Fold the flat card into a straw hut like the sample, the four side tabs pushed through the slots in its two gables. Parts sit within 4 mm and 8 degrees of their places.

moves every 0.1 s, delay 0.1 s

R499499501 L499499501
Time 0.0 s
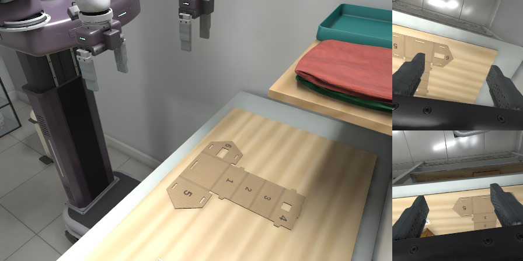C538 R451589415501600500548500588094e423469428 L501583456499600500548500588094e471473491

B505499499
B516496496
B531493492
B543490489
B549489488
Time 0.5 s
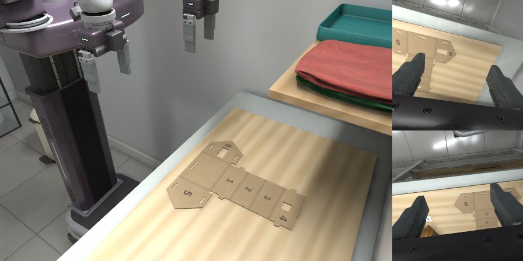C538 R457589407501600499550500587094e431469420 L508582448500600499550501587094e480473481

B549488488
B544490489
R496498503 B533492491
B517496495
hold
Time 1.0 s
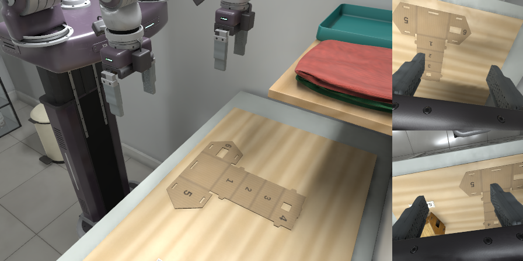C538 R471589389500600500553500585094e442469406 L524583428499600500553500585094e494473465

hold
hold
hold
hold
L502501498
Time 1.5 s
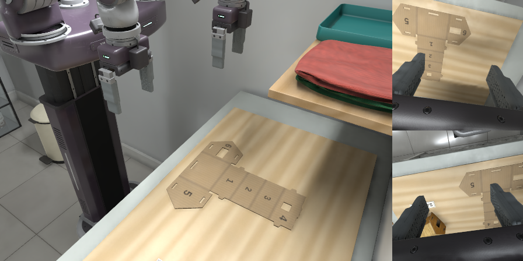C538 R470589391501600500553500585094e443469405 L523583430499600500553500585094e495473465

hold
hold
hold
hold
L500502498
